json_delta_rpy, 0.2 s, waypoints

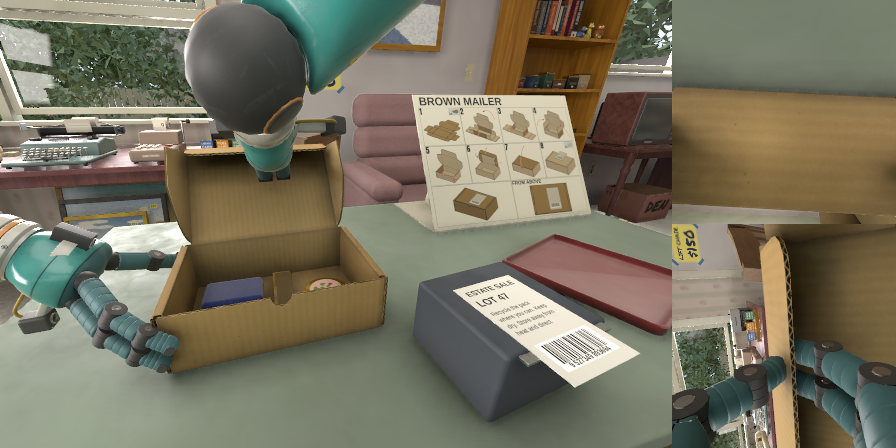R 624 -46 189, 94 -10 -33, -33 0 -94, 0, tips 0 -6 141, 12 8 145, -12 8 144. L 508 80 35, 0 -84 -54, 100 0 -1, 126, tips 0 85 140, 12 -80 142, -12 -83 140. Base. Camera 193 -24 250, 89 -24 -39, -26 -97 0

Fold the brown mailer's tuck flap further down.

{"right": {"position": {"x": 3.6, "y": -0.5, "z": -7.1}, "rotation": {"roll": -0.2, "pitch": -2.9, "yaw": 0.0}, "thumb": {"thumb_x": 0.0, "thumb_y": 19.5, "thumb_z": -11.6}, "index": {"index_x": 0.0, "index_y": -20.1, "index_z": -10.6}, "middle": {"middle_x": 0.0, "middle_y": -16.4, "middle_z": -8.4}}, "left": {"position": {"x": 0.1, "y": -0.5, "z": -0.4}, "rotation": {"roll": 0.0, "pitch": -0.1, "yaw": -0.3}, "thumb": {"thumb_x": 0.0, "thumb_y": -18.4, "thumb_z": 8.0}, "index": {"index_x": 0.0, "index_y": 15.7, "index_z": 5.9}, "middle": {"middle_x": 0.0, "middle_y": 11.5, "middle_z": 4.9}}}
